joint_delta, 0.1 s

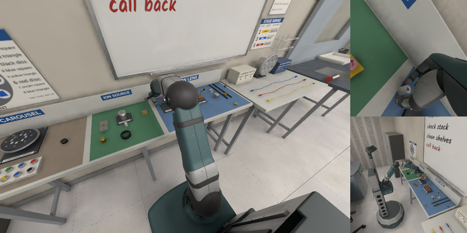R joints 5 32 86 24 -12, 714 -53 19, 1 -13 -99, 100 7 0, 17, tips 15 24 125, 15 68 126, 6 43 74. Torso joints 460. Base. Head -27 44. Camera 13 135 566, 64 -33 -69, -46 -89 0

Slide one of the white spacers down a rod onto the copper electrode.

R500501500498500493t500505500i500493500m500500499 B500500500
